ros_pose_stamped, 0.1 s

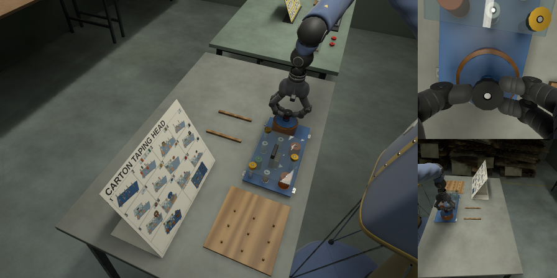R 531 -179 106, -1 0 -100, 96 27 -1, 30, tips 0 -29 159, 15 23 160, -15 24 160. Base. Camera 285 739 903, 39 -57 -73, -82 -57 0
pose: {position: {x: 0.5306, y: -0.1792, z: 0.1060}, orientation: {x: -0.605, y: -0.796, z: 0.003, w: 0.005}}
gripper: {position: 0.0296}
thumb: {thumb_x: 0.0000, thumb_y: -0.0286, thumb_z: 0.1587}
index: {index_x: 0.0152, index_y: 0.0231, index_z: 0.1599}
middle: {middle_x: -0.0152, middle_y: 0.0240, middle_z: 0.1601}
base: {forward: 0.0000, left: 0.0000, turn_left: 0.000}

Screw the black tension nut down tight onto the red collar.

pose: {position: {x: 0.5304, y: -0.1796, z: 0.1061}, orientation: {x: -0.573, y: -0.819, z: 0.003, w: 0.006}}
gripper: {position: 0.0316}
thumb: {thumb_x: 0.0000, thumb_y: -0.0301, thumb_z: 0.1587}
index: {index_x: 0.0152, index_y: 0.0251, index_z: 0.1599}
middle: {middle_x: -0.0152, middle_y: 0.0261, middle_z: 0.1601}
base: {forward: -0.0001, left: 0.0000, turn_left: 0.000}
